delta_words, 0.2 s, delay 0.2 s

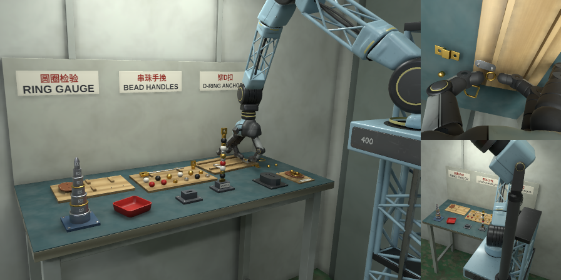R 163 416 1475, 0 100 0, -76 0 66, 26, tips 0 -26 158, 30 125 157, 0 24 160, -30 123 159. Base. Camera 1257, 1 22 98, 100 -3 0

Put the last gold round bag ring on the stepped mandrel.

R right 0 tipaway 0 close 9t500505500i500500500m500495500r500502498
